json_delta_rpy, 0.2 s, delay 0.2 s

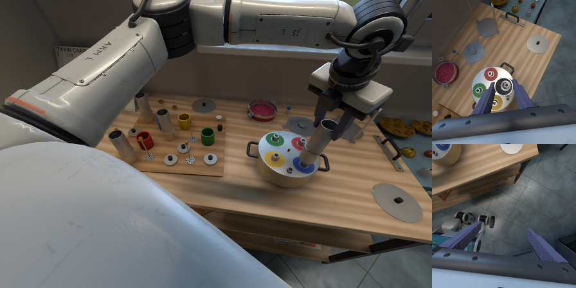R 269 -350 305, 0 0 -100, 0 -100 0, 128. L 574 -10 254, 34 -16 -93, -43 -90 0, 47. Base. Head 36 49. Camera 133 45 559, 53 39 -75, 59 -81 0

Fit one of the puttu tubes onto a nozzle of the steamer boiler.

{"left": {"position": {"x": -0.2, "y": 0.1, "z": -12.5}, "grip": 0.29}}
